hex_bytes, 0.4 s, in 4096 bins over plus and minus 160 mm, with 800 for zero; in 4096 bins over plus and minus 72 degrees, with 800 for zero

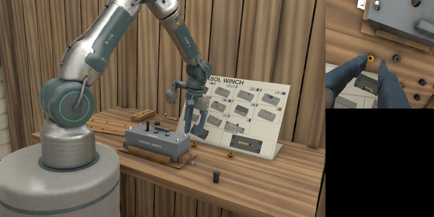R 119 397 1108, -9 99 5, -85 -10 52, 32. Base. Camera 465, 1 27 96, 100 -4 0

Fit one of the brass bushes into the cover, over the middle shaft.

78477E85A7F87FD800A45800800800
